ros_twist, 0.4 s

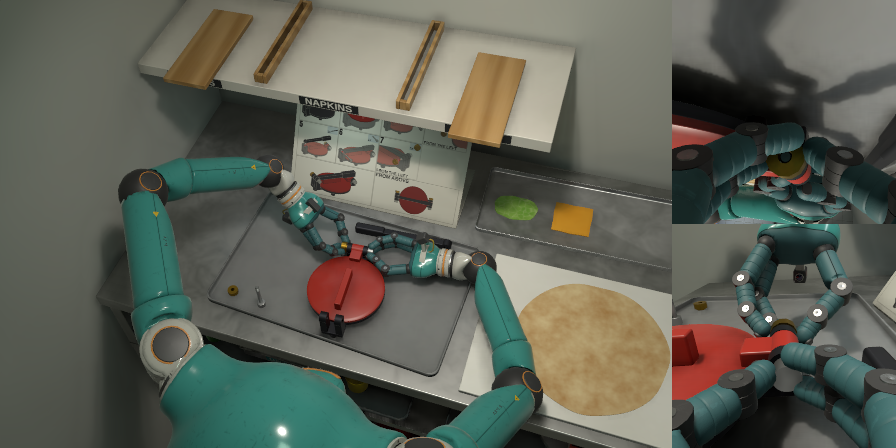R 541 89 45, -18 98 -10, 98 18 0, 6, tips 0 -13 145, 12 7 145, -12 13 146. L 527 168 43, -5 -73 -68, 100 -3 -4, 10, tips 0 20 145, 12 3 140, -12 -16 147. Base. Camera -311 -379 1374, 52 34 -78, 47 -88 -7

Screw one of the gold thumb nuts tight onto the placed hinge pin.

right_twist: {linear: {x: 0.000, y: 0.000, z: 0.000}, angular: {x: 0.00, y: 0.00, z: 0.00}}
right_gripper: {position: 0.000}
right_thumb: {thumb_x: 0.000, thumb_y: 0.000, thumb_z: 0.000}
right_index: {index_x: 0.000, index_y: 0.000, index_z: 0.000}
right_middle: {middle_x: 0.000, middle_y: 0.000, middle_z: 0.000}
left_twist: {linear: {x: 0.003, y: 0.000, z: 0.002}, angular: {x: -0.11, y: 0.51, z: 0.00}}
left_gripper: {position: 0.017}
left_thumb: {thumb_x: 0.000, thumb_y: 0.004, thumb_z: 0.000}
left_index: {index_x: 0.000, index_y: -0.018, index_z: 0.008}
left_middle: {middle_x: 0.000, middle_y: 0.002, middle_z: 0.000}
cmd_vel: {linear: {x: 0.000, y: 0.000}, angular: {z: 0.000}}
